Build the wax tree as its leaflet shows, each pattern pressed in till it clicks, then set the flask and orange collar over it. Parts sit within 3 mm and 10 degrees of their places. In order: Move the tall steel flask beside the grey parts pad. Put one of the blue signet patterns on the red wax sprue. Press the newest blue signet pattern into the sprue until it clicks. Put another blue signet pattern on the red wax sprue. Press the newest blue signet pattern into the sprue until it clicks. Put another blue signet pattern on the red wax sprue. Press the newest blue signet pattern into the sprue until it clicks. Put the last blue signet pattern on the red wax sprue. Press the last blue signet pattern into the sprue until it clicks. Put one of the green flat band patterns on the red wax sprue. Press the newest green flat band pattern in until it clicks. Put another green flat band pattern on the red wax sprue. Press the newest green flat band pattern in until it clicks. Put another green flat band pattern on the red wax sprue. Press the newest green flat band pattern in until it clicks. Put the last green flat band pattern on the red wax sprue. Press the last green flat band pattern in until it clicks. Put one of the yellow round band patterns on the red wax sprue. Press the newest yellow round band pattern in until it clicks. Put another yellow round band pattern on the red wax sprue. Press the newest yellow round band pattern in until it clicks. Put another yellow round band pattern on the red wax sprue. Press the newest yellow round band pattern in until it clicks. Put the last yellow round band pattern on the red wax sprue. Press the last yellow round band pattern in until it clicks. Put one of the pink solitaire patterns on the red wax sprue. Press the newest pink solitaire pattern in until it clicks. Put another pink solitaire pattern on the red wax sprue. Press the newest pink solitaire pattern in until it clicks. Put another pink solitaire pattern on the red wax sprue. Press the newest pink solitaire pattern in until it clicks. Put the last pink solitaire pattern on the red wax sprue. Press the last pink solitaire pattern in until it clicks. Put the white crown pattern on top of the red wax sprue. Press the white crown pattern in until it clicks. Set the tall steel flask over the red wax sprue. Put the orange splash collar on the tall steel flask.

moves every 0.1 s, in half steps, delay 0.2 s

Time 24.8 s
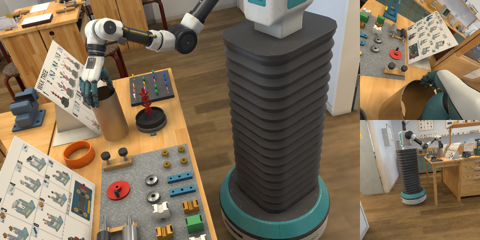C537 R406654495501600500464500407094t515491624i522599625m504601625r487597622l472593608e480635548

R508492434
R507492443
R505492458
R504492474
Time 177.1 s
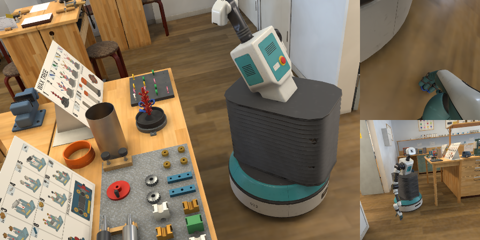C537 R605905698545589499411545508078t515501624i521593625m504594625r487594622l473592608e610781660

hold
R499496496500512500500
R498498491500524500500
R498498491500520500500
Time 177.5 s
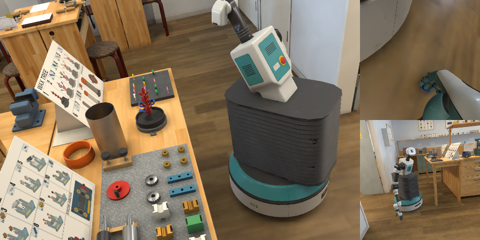C537 R605905698545589499411545508078t515501624i521593625m504594625r487594622l473592608e610781661

R500498497
R500498500
hold
hold
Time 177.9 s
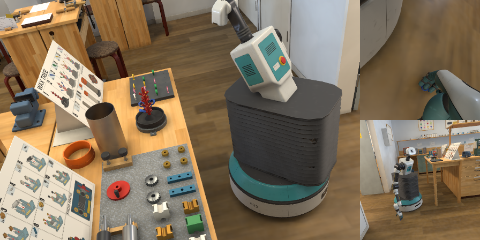C537 R604905697545589494413545518078t515501624i521593625m504594625r487594622l473592608e610781660

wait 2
R498498501
hold
R498498501
R500498500
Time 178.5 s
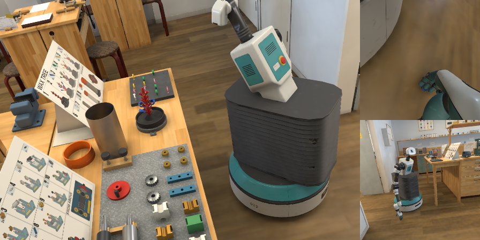C537 R604906697545589494413545518078t515501624i521593625m504594625r487594622l473592608e609781660

R500500500
hold
hold
hold
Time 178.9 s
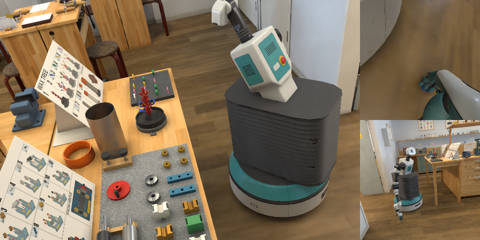C537 R604906697545589494413545518078t515501624i521593625m504593625r487594622l473592608e609781660

Rm500501501
R500498500
R500500500
hold
Rr500501500
R502500499
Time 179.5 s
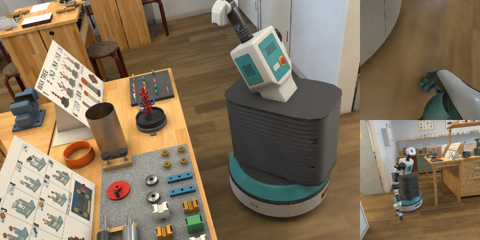C537 R604906697545589494412545518077t515501624i521593625m504592626r488593622l473592608e608781661

Rm500503500
hold
Rr500502500
R502498499i500500501m500504500
R500494497
R499488498
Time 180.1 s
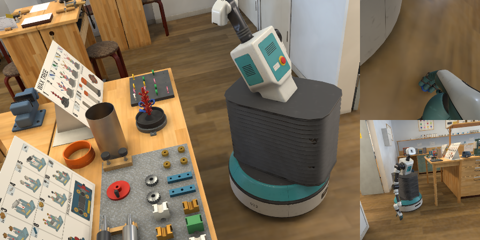C537 R604906697544589495412545518077t515501624i521593625m504592625r488593622l473592608e608781661

R500482500
R501478502t500497500i500502500m500502500r500502500l499505498
R500480500i500502499m500501500
R502484499501498502500t500495500i500505499m500503500r500504500l499507497
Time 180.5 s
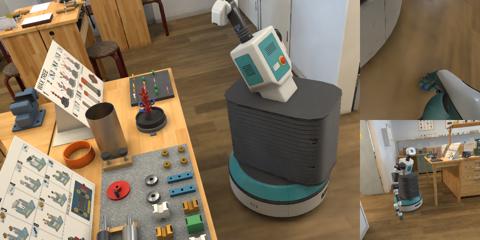C537 R604905697545589494413545518079t515501624i521593626m504596626r488595622l473592608e611781659

R506492501501496504500l500505498
R508496501502496509500t500495500i500506500m500505500r500505500l500505497
R507498502502496512500
R508498501502494512500t500495499i500504499m500505499r500505500l500504498
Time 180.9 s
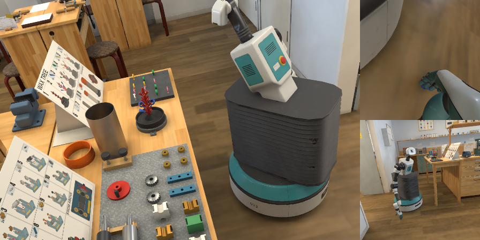C537 R605902697544590495412544517088t515495624i521598625m504598626r487598622l472598606e614779658

R507498502503494510500r500504500l500501500
R506498501502496509500t501496499i500504499m500504500r500504500l500502499
Rl500502499
hold
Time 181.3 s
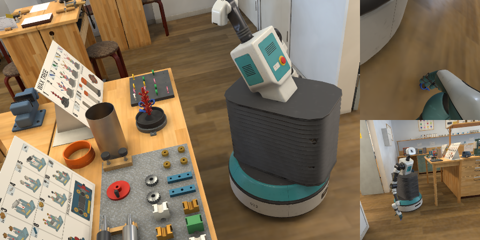C537 R606903698537593498408537514096t515490624i521603625m504604625r487604622l472603603e617778660

hold
hold
hold
Rt500504501i500498501m500499500r500498500l500498501
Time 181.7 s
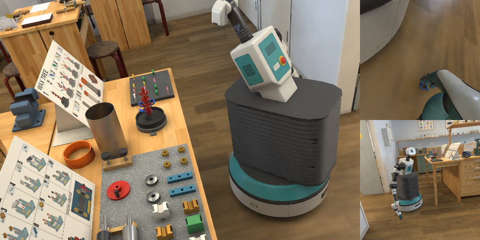C537 R606903698535594499407535513096t515488623i521606624m504606625r487607622l472604602e617778660

R500498500t500513503i499493502m500496500
R500500500t500507502i499495502r500496500l500498501
Rt500499500i500498500m500497500l500499501
R500498497
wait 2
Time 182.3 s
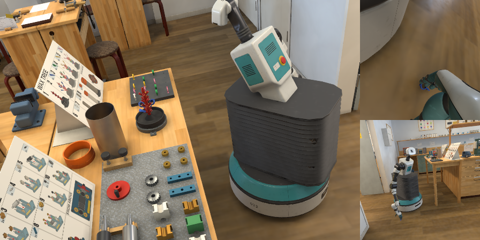C537 R606903698535594499407535513091t515495625i521600626m504603625r487602622l472602603e616778661

hold
R497498497503512500500
R496500493506522501500
R494500489507526499500
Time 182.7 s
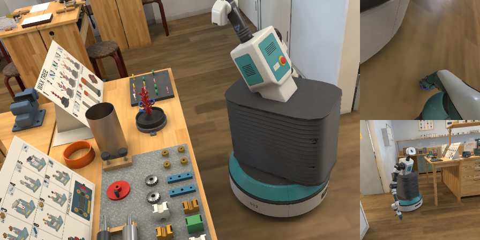C537 R606903698535594499407535513093t515492624i521597627m504602625r487602622l472601604e616778661

R494500489507526499500
R494500489508528501500
R495500488508528501500
R494498489507526499500
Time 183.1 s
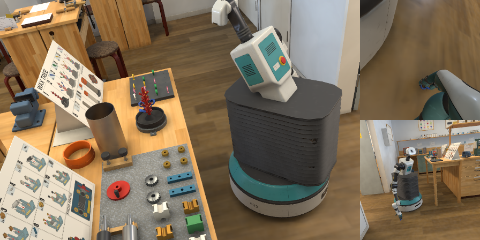C537 R605904696535594496411534530093t515492624i521597627m504602625r487602622l472601604e616779657

R494500492507526499500
R495502494506516501500
R497504497
R500504500
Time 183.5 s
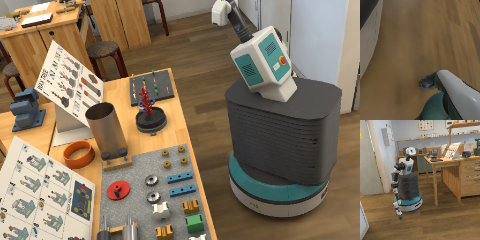C537 R604905694534594494419532549093t515492624i521597627m504602625r487602622l472601604e614780651

R500502500
Ri500505498
Ri500506498
Ri500506498
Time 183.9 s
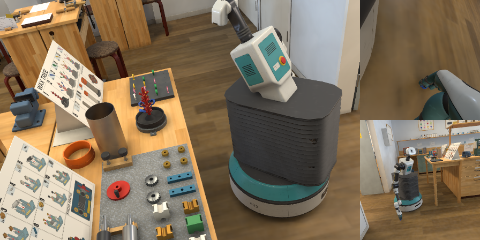C537 R603906694533594495420531551093t515492624i521597627m504602625r487602622l472601604e613780651

Ri500506497
Ri500506497
Ri500506497
Ri500506497
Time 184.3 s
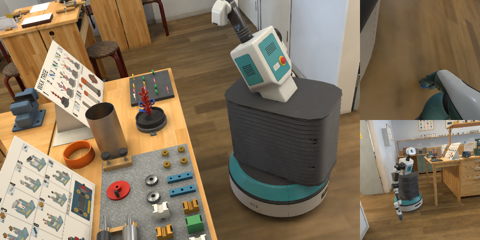C537 R603906694533594495420531551094t515492624i521600626m504602625r487602622l472601604e613780651

Ri500502499
Ri500501500
R500492500i500501500
R500490500
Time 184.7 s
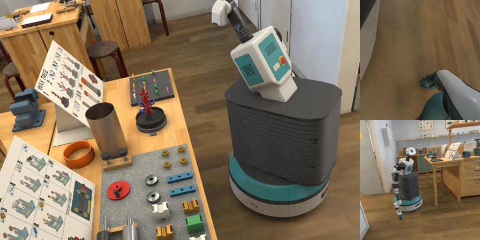C537 R604906694533594495420531551095t515492624i521600626m504602625r487602622l472601604e612780652

R501492502
R503494503
R500496503
R500498500
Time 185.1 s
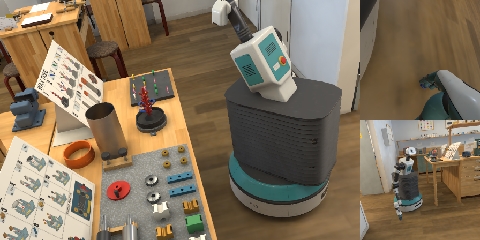C537 R604905694533594495420531551095t515492624i521602625m504602625r487602622l472601604e613780651

hold
hold
hold
Ri500499500
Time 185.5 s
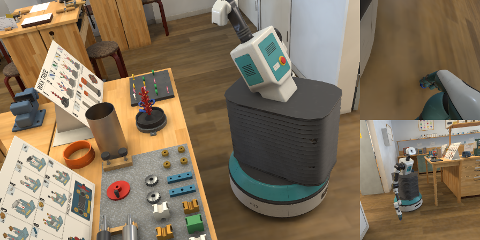C537 R604905694533594495420531551095t515492624i521602625m504602625r487602622l472601604e613780652

hold
hold
R500498500i500501500
hold
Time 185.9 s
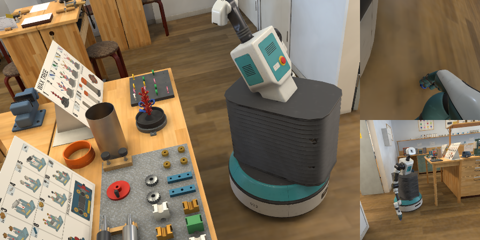C537 R604905694533594495420531551095t515492624i521601626m504602625r487602622l472601604e613780652

R498500501
R500500500
R500502500
hold
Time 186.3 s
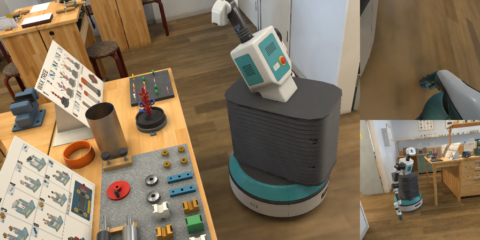C537 R604906694533594495420531551095t515492624i521602626m504602625r487602622l472601604e612780652

hold
hold
R500498500
hold
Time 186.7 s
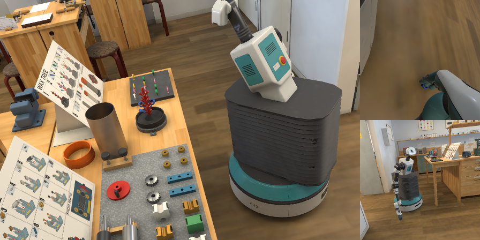C537 R604907694533594495420531551095t515492624i521602626m504602625r487602622l472601604e612781653

R500498500
hold
Rm501500500
hold
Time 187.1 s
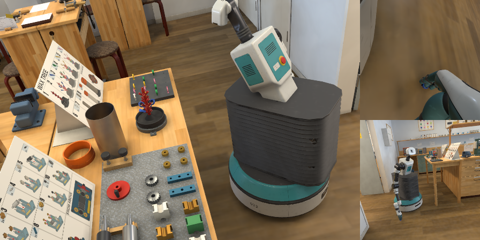C537 R604907694533594495420531551095t515492624i521602626m504602625r487602622l472601604e611781653

hold
R499498498
R499500498i500500499
Ri500500499
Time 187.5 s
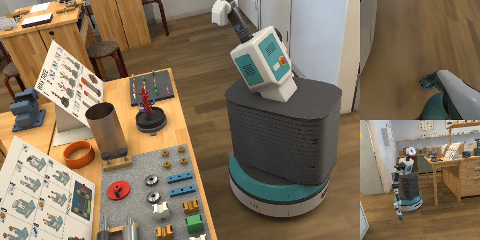C537 R604907694533594495420531551095t515492624i521602626m504602625r487602622l472601604e611781653

Ri500500499
hold
hold
hold
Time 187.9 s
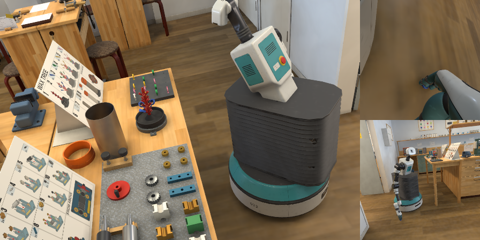C537 R604907694533594495420531551093t516492624i521597627m504602625r487602622l472601604e611781654

R500498500
hold
R500498500
Ri500505498
Ri500506498
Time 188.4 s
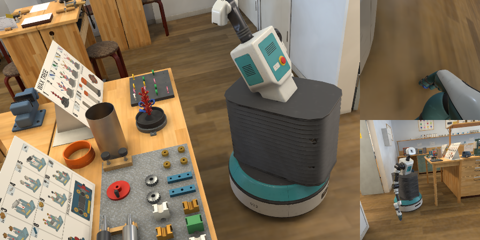C537 R604908694533594495420531551093t516492624i521597627m504602625r487602622l472601604e610781654

Ri500507498
Ri500507497
Ri500508497
R498500501i500507497m500499500
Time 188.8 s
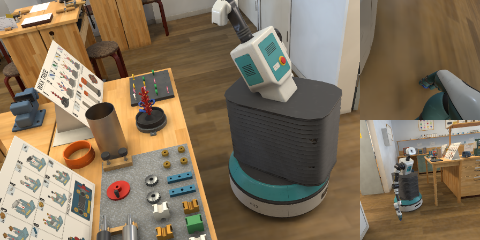C537 R604908694533594495420531551094t516492624i521599626m504602625r487602622l472601604e611781654

Ri500507496
R500500500
Ri500508496
Ri500507497
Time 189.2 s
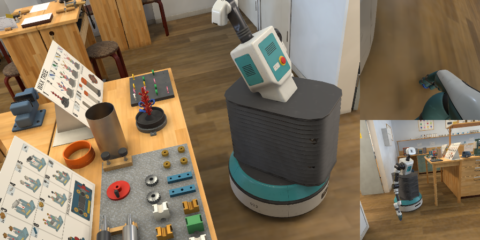C537 R604908694533594495420531551094t516492624i521600626m504602625r487602622l472601604e610781654

Ri500507499
Ri500506499
R499498498i500505500
R498498501i500504499m501499501
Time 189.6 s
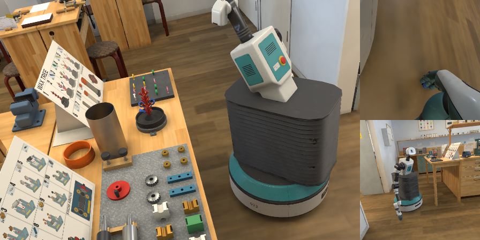C537 R604908694533594495420531551096t516492624i521603624m504602625r487602622l472601604e611781654

R498496501
R498494501
R500492500i499500500m501500500
R500490500i500498501
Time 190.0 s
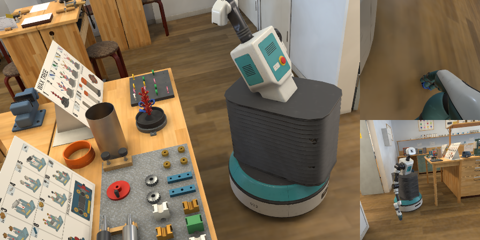C537 R604907694533594495420531551096t516492624i521606624m504601626r487602622l472601604e611781654

R502486499i500497501
R500484497i500497501m500501499
R499480498i499497501
R500478500i499497501
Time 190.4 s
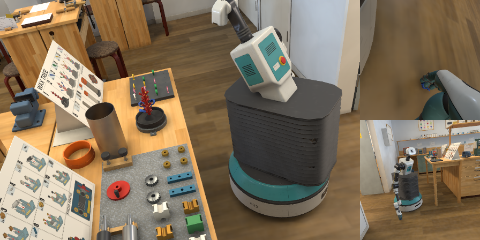C537 R604906694534594495420531551096t516492624i522605624m505601626r487602622l472601604e612781653

R500478500m500501500
R500482500i500497501
Rm500501500
R500494500
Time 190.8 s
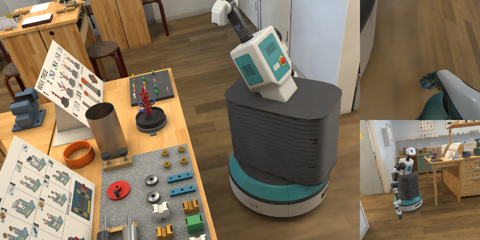C537 R604902694534594495420531551095t516492624i521602625m504601625r487602622l472601604e616779650

hold
Ri500501500
hold
R497492505
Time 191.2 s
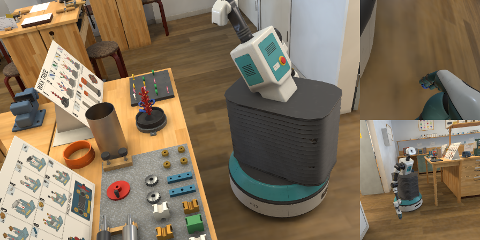C537 R604902694533594495420531551094t516492624i521600626m504602625r487602622l472601604e617778649

R487486516501498502500
R487480522
R495476519499496498500
R512478511494496492500
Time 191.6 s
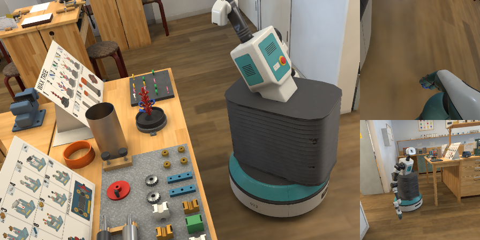C537 R602900697533594495419531551095t516492624i521601626m504602625r487602622l472601604e618778649

R527480504490496488500
R546482490485498482500
R565482477480498475500
R581480466474498469500
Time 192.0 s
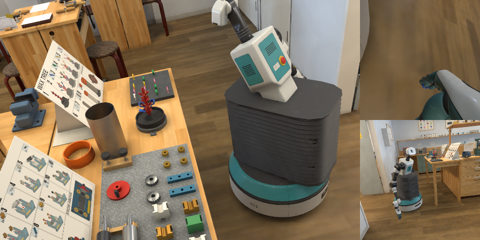C537 R608896698541591490421541546095t516492624i521601626m504602625r487602622l472601604e622776651

R596478456472500466500
R611472446468502462500
R622464437467504457500
R631454432466506453500
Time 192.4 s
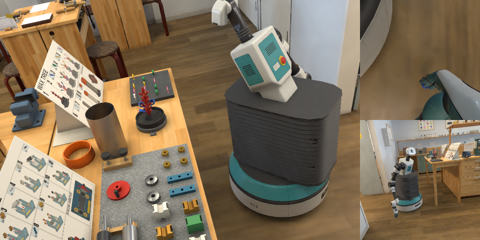C537 R625892690558578476431563537095t516492624i521601626m504602625r487602622l472601604e627774652

R637442430465506451500
R634432430465508449500
R631420430464508447500
R620412434465508449500
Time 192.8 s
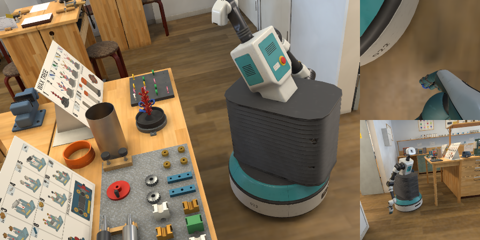C537 R653881675578546457458589520095t516492624i521601626m504602625r487602622l472601604e632770652

R615402438466510447500
R600400445469510450500
R587400451470508452500
R573404460473508455500
